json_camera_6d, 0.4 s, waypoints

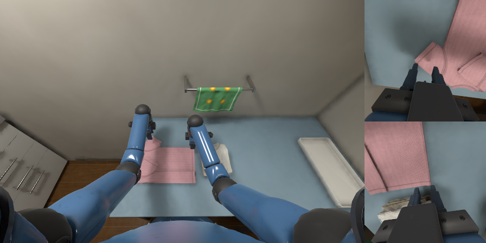R 63 141 868, 0 62 78, -1 -78 62, 28. L -203 86 911, 0 62 78, 0 78 -62, 38. Base. Head 0 52. Camera 845, 0 -62 -78
{"right": {"position": [0.063, 0.141, 0.868], "rotation": [-1.000, 0.003, -0.005, -0.005, -0.784, 0.620], "gripper": 0.028}, "left": {"position": [-0.203, 0.086, 0.911], "rotation": [1.000, -0.002, -0.002, 0.000, 0.782, -0.623], "gripper": 0.038}, "base": [0.000, 0.000, 0.000], "head": [0.001, 0.901]}

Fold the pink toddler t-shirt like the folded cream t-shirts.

{"right": {"position": [0.062, 0.169, 0.900], "rotation": [-1.000, 0.003, -0.005, -0.005, -0.785, 0.620], "gripper": 0.028}, "left": {"position": [-0.202, 0.113, 0.944], "rotation": [1.000, -0.002, -0.002, 0.000, 0.782, -0.623], "gripper": 0.038}, "base": [0.000, 0.000, 0.000], "head": [0.001, 0.904]}
